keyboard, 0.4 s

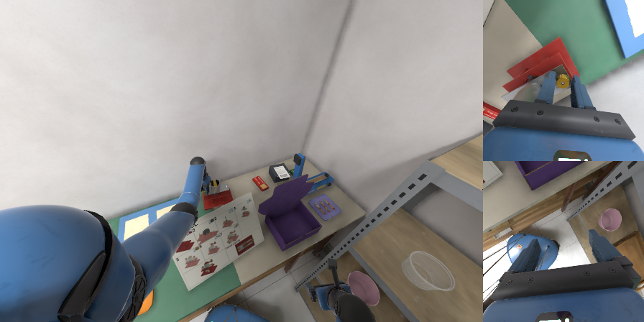R 294 726 124, 13 91 39, 98 -17 8, 94. L -225 793 605, 0 100 0, -92 0 39, 32. Base. Camera 1764, 0 67 74, 100 0 0

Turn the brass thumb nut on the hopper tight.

L> q45
